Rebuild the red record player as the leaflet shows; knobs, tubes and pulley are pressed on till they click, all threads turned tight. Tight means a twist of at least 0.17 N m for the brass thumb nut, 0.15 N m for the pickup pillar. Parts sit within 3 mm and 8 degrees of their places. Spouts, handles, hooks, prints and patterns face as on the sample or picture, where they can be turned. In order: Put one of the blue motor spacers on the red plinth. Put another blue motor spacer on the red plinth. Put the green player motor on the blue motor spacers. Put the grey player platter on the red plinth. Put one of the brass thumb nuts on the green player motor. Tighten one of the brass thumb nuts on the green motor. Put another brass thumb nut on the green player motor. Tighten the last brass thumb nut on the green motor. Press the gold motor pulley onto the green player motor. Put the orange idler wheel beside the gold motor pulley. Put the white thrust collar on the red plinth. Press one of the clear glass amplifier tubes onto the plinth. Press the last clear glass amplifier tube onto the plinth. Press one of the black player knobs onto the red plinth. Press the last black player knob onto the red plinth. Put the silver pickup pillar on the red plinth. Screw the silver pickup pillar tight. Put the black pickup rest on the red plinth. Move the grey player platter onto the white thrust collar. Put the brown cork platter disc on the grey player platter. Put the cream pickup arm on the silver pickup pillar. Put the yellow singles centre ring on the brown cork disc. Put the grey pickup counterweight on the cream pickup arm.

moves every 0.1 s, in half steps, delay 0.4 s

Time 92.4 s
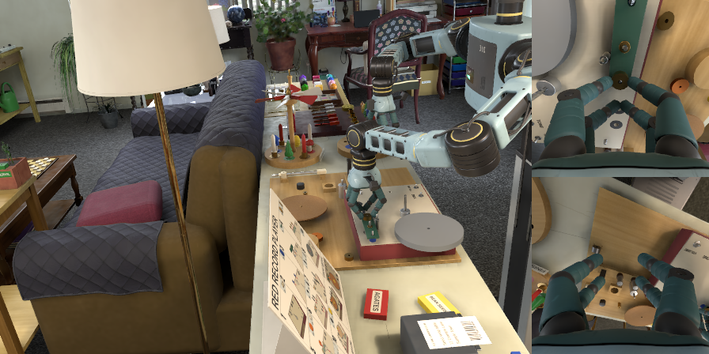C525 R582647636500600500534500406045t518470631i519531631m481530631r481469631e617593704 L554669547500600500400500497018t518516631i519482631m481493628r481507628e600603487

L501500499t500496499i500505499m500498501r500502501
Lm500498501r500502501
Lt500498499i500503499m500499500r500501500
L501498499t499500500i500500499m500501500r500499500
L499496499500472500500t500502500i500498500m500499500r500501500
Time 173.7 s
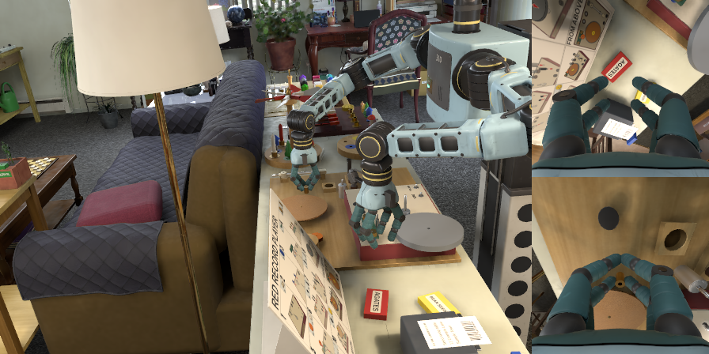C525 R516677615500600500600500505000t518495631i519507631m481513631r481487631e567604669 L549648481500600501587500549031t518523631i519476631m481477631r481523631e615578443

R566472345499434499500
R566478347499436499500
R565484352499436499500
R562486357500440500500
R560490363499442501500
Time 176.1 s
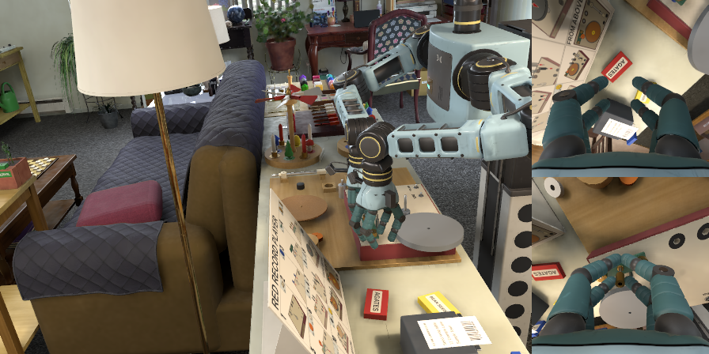C525 R549661534500600500534500594000t518495631i519508630m481513631r481487631e555601611 L549648480500600501587500549031t518523631i519476631m481477631r481523631e615578443

R503512503501500501500
R501514501
R501514501i500496499
R501514501
R503512503
R503514503
R503514503
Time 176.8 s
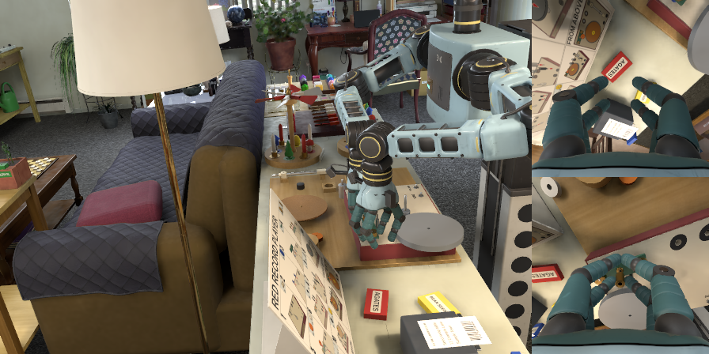C525 R549664534500600500535500594000t518495630i519508630m481513631r481487631e555601610 L549648480500600501587500549031t518523631i519476631m481477631r481523631e615578443

R501514501
hold
hold
hold
R501500501
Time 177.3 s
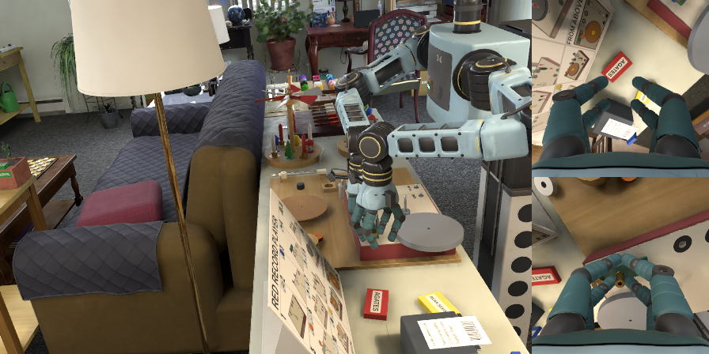C525 R549667534500600501535500594000t518495631i519508631m481512631r481486631e556602610 L549648480500600501587500549031t518523631i519476631m481477631r481523631e615578443

hold
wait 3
Rt500500499i500498499m500495498r500505499
Rt500494500i500504500m500499499r500501499
Rt500488501i500510501m500504500r500497500
Rt500488501i500510501m500505500r500496500
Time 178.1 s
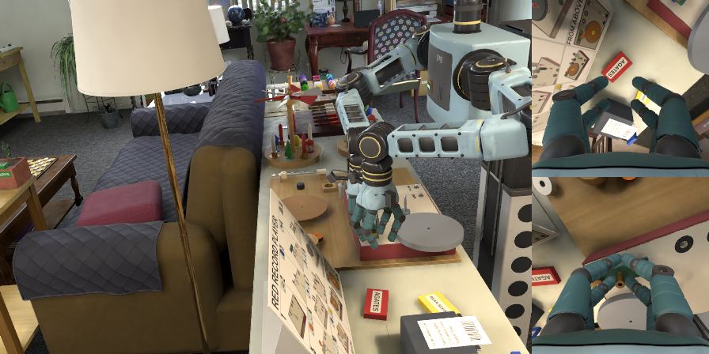C525 R549667534500600500535500594000t518495631i519508631m481512631r481487631e556603610 L549648480500600501587500549031t518523631i519476631m481477631r481523631e615578443

Rr500496500
Rt500497500r500498500
hold
hold
R501494501t500501500i500499500
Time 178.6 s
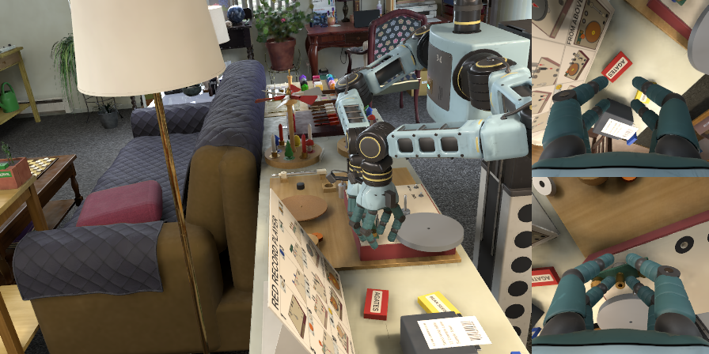C525 R549667534500600500535500594017t518483631i519516631m481516631r481484631e556603610 L549648480500600501587500549031t518523631i519476631m481477631r481523631e615578443

R500486503
R500478503499500499500
R500474503t500502500i500498500m500498500r500501500
R501480501t500505500i500494500m500494500r500505500
Rt500505500
R501496501t500505500i500494500m500494500r500505500
R501500501t500501499i500498499m500498499r500501499
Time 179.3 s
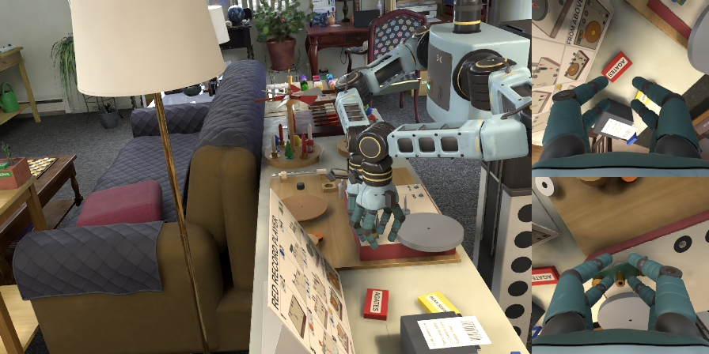C525 R549666534500600500534500594019t518482631i519517632m481518631r481483631e556602610 L549648480500600501587500549031t518523631i519476631m481477631r481523631e615578443

R501504501t500507497i500489495m500489495r500511496
R503510503t500501500i500498500m500499500r500501500
R503514503t500506498i500490496m500490496r500509496
R503518503t500511495i500483491m500483491r500516491
R501522501t500514492i500479487m500479488r500521488
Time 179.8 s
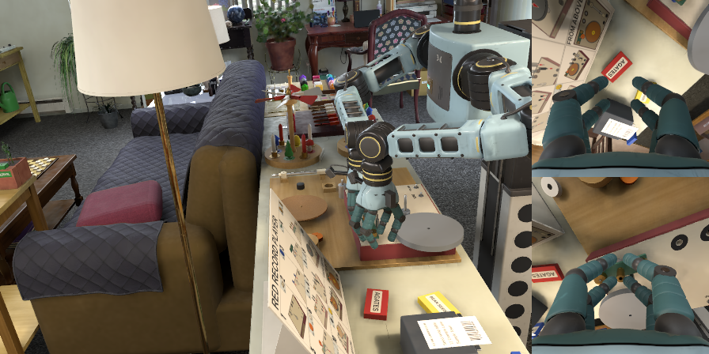C525 R549663534500600500534500594006t518488631i519511631m481511631r481488631e555601610 L549648480500600501587500549031t518523631i519476631m481477631r481523631e615578443

R501526501t500509496i500486493m500485493r500515493
R501526501t500501499i500496498m500494498r500506498
R501526501t500497501i500502501m500499501r500500501
Ri500502500
Ri500502500m500499501
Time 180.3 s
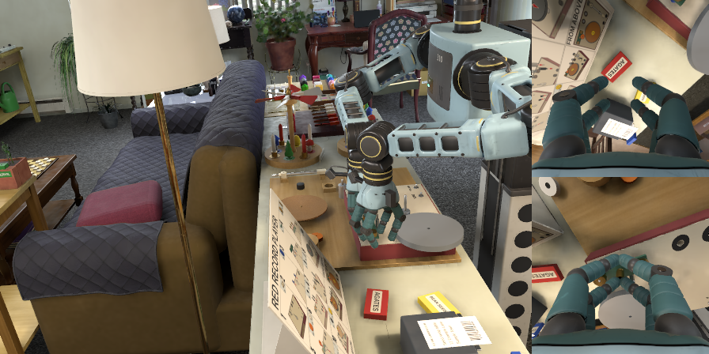C525 R549664534500600500534500594000t518493629i519504629m481506629r481493629e556602610 L549647481500600501587500549031t518523631i519476631m481477631r481523631e615578443

Rt500503499i500495498m500494499r500505499
Rt500511495i500484491m500483493r500516493
Rt500518490i500474483m500473484r500526485
R501520501t500512494i500482489m500479490r500520490
R501510501t500505498i500492496m500488496r500511496
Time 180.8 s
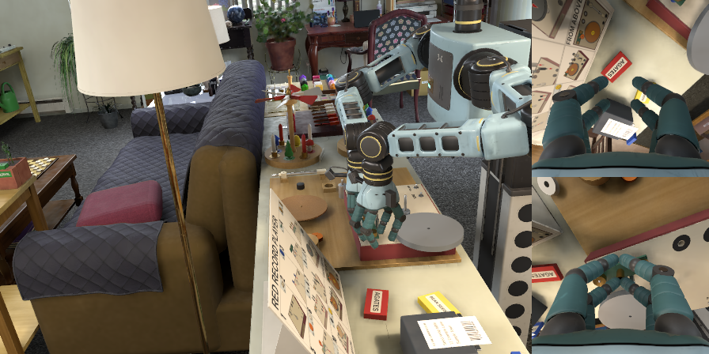C525 R549665534502600499534500594000t518490630i519506629m481507628r481493628e556602610 L550648481500600501587500549031t518523631i519476631m481477631r481523631e614578443

R501504501t500503499i500495497m500490497r500509497
Rt500498500i500502499m500496499r500504499
Rt500493502i500509502m500503502r500496502 L499502510499494501500t500507500i500494500m500493500r500507500
Rt500492502i500512503m500506503r500493503 L491508530499480501500
R503498508500502503500i500510503m500507503r500492503 L480520558499460499500
R502484521500504503500t500498501i500505502m500509503r500491503 L465534594499438499500
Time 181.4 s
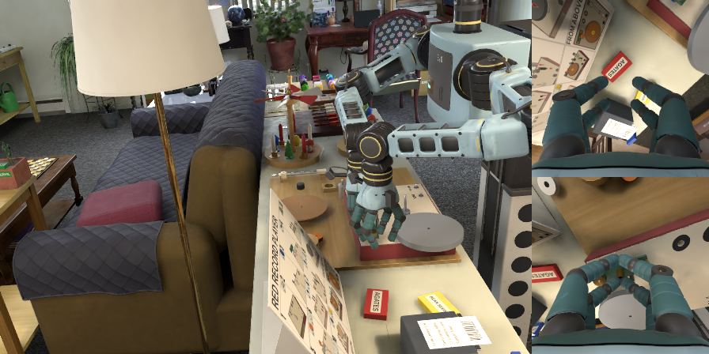C525 R549664534501600500534500594000t518492629i519504628m481507629r481493628e556602610 L549648480500600501587500549031t518523631i519476631m481477631r481523631e615578443

R501470551500510503500m500510503 L456546624500420500500
R502456590500520500500t500501500m500504501r500499500 L450552644499408501500
R504454626500528500500i500499500m500499500 L451554649500402500500
R506458650500534500500t500501500r500502500 L451554649501402501500e364544575
R503466661503536500500 L449554645501404501500
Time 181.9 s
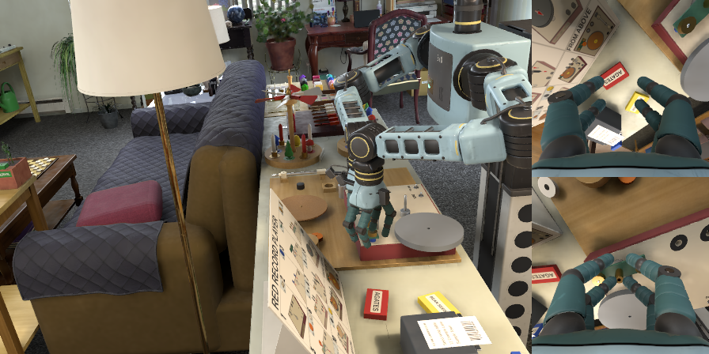C525 R549664535500600500535500594015t518484631i519515631m481511630r481487631e555601611 L546651487500600500577500564043t518530631i519471631m481470631r481530631e607580444

R505470665503538500500t500501500i500499500r500501500 L452554640500408503500
R503474667503538500500i500499500 L454552631500412503500
R505478668503540500500 L457552625500416503500
R505480668503540500500 L460550617500422503500
R505480668503540497500 L463550608501428501500
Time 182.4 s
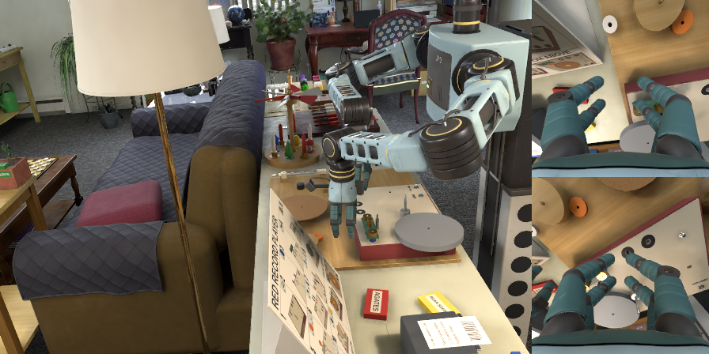C525 R549655561499600499554501584013t518485631i519515631m481514631r481486631e552599635 L535663519501600500515500599043t518530631i519471631m481470631r481530631e578589456

R505480665503538497500 L468548594501438501500
R503480661504538499500 L473544574501450501500
R503484644503534500500 L483536550501464501500
R504486615503526500500 L491522527
R504492579503518500500
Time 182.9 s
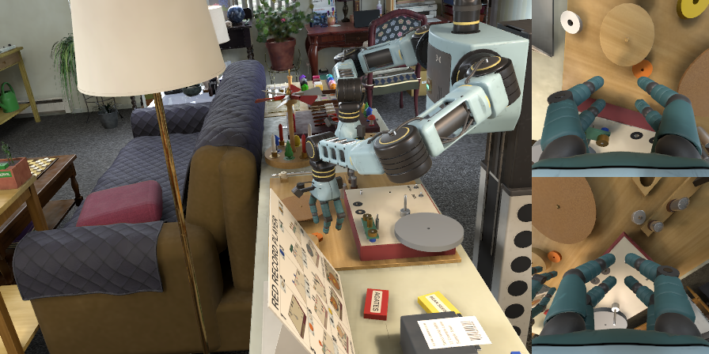C525 R549651595499600500574501567012t518486631i519514631m481513631r481486631e562595667 L526673543501600499460501592043t518530631i519471631m481470631r481530631e562599476

R504494542
hold
hold
hold
hold
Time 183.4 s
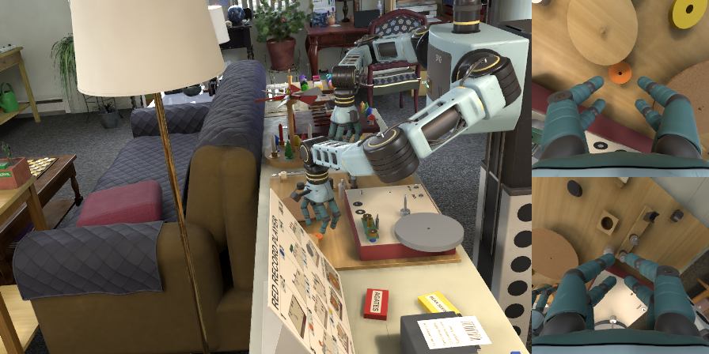C525 R549648620499600501586501551012t518486631i519514631m481513631r481486631e582589688 L523679552501600500443501582043t518530631i519471631m481470631r481530631e558604487

hold
hold
hold
R501500496 L500500497
hold
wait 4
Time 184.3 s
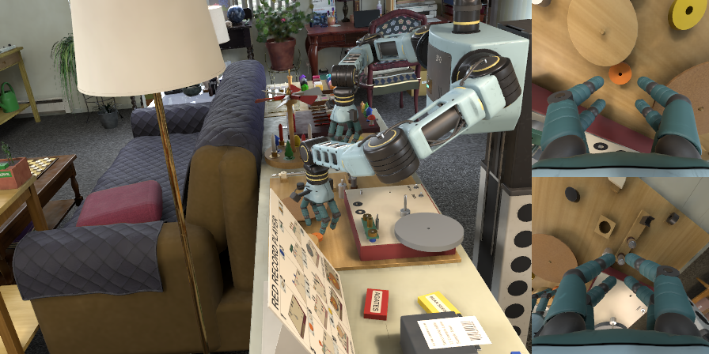C525 R550648621499600501587500550012t518486631i519514631m481513631r481486631e584588689 L523679552501600500443500582043t518530631i519471631m481470631r481530631e559604487

hold
L504514499499500501500
L506530500500498503500
L506540500
L504540499t500494500i500506500m500506500r500494500
L504528499t500498499i500503499m500503499r500497499
L501516499t500494498i500509498m500508498r500491498
L503506500t500495500i500505500m500505500r500495500
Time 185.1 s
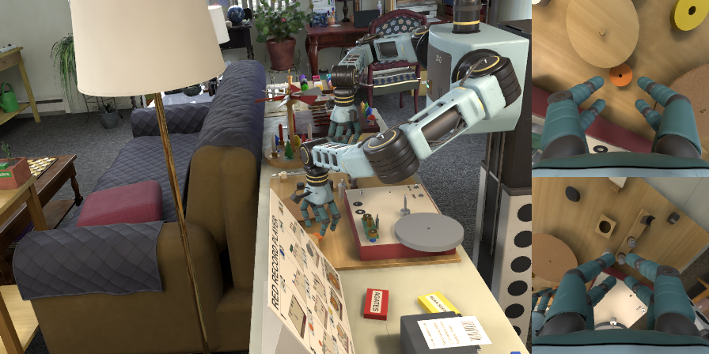C525 R549648621499600502587500550012t518486631i519514631m481513631r481486631e583588689 L523681552501600500443500582043t518530631i519471631m481470631r481530631e559605488

L503504500t500496501
Lt500502501i500498501m500503501r500497501
Lt500499500i500501500m500501500r500499500
Lt500496499i500506499m500504499r500496499
Lt500493498i500509498m500507498r500493498
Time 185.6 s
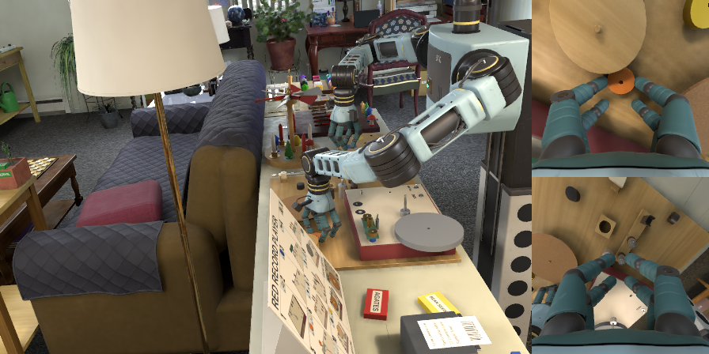C525 R549648621499600501587500550012t518486631i519514631m481513631r481486631e583588689 L523687552500600500442500582032t518525630i519477630m481477630r481523630e559607489

Lr500493498
Lt500494499i500510498m500505499
L504492499500500500500r500497499
L506474497500498500500
L520446494500492500500
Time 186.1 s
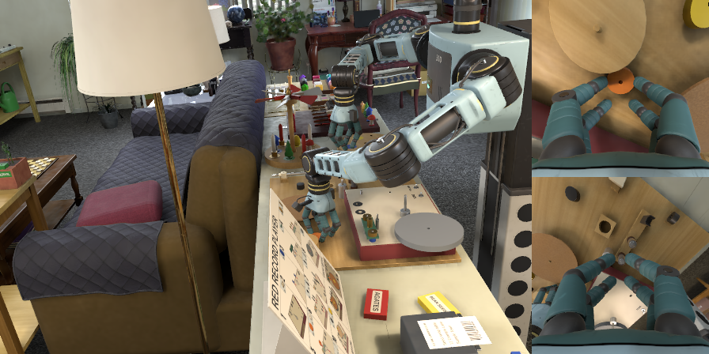C525 R550648621499600501587500550012t518486631i519514631m481513631r481486631e583589689 L523687552500600500442500582031t518523631i519477631m481481630r481519630e559607489

L539416488500480500500
L567400479500466500500
L593398473500452500500
L610406467500444500500
L621418464500438497500
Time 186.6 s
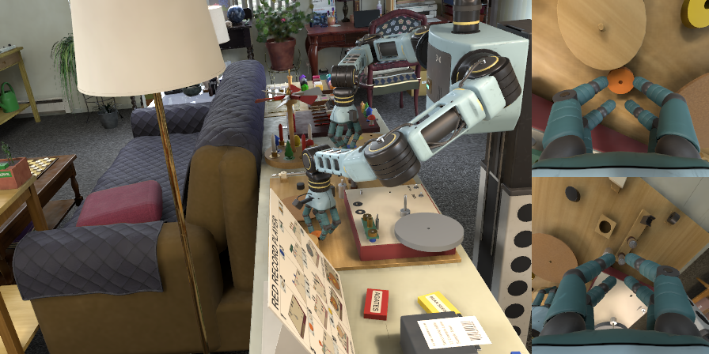C525 R549648621499600501587500550012t518486631i519514631m481513631r481486631e583589689 L523685552500600500442500581030t518523631i519477631m481486629r481514629e559606487

L622432462500436497500
L621450464500438497500
L603472468500446497500
L577500477499460496500e526502473
L548514485499476496500
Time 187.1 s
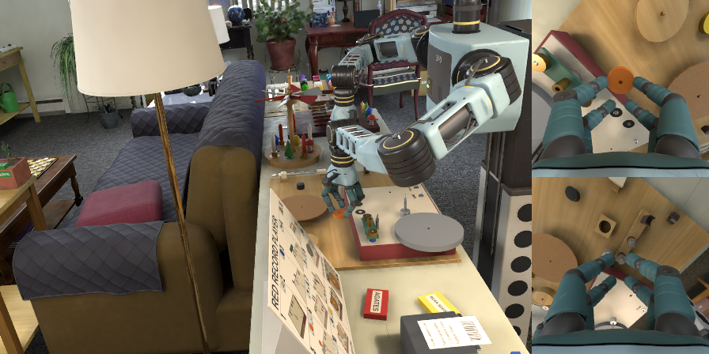C525 R550648621499600501587500550012t518486631i519514631m481513631r481486631e583588689 L538666547498600500422499562030t518523631i519477631m481486629r481514629e564600474

L525516494
hold
hold
hold
hold
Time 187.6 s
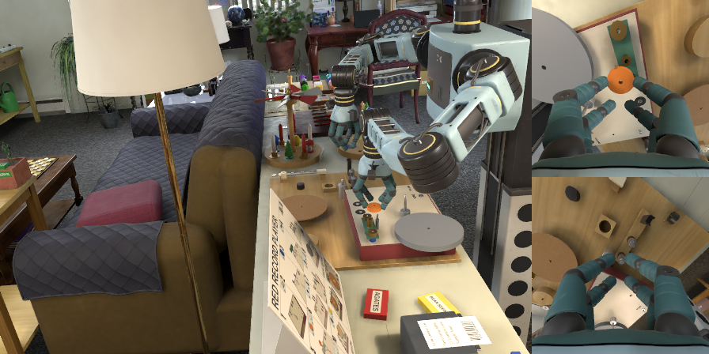C525 R550648621499600502587500550012t518486631i519514631m481513631r481486631e583588689 L560659541500600500404500528030t518523631i519477631m481486629r481514629e571600465

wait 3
L501502499501498501500
L501506499
L503510497
L503512497
L501514499
L500514500
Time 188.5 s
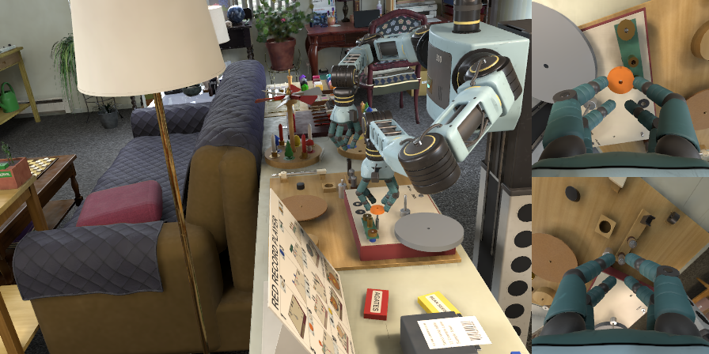C525 R549648621499600502587500550012t518486631i519514631m481513631r481486631e583588689 L561660541500600500404500527030t518523631i519477631m481486629r481514629e572600465

L501514501
L503514500
L503514500
L501516499
L501512499
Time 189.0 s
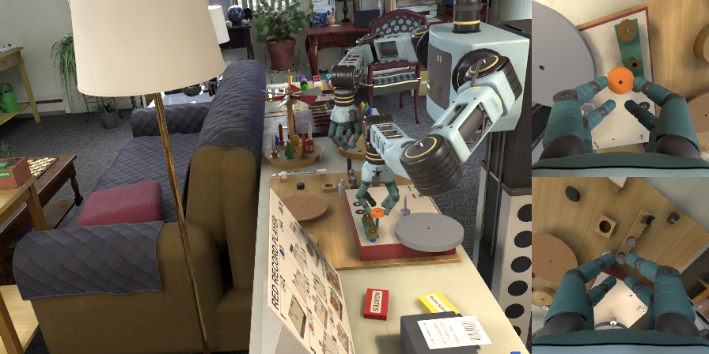C525 R549648621499600502587500550012t518486631i519514631m481513631r481486631e583588689 L561663540500600500403500526030t518523631i519477631m481486629r481514629e572601465

L501508499
hold
hold
Lt500496499i500507498
L501500499t500499500i500502500
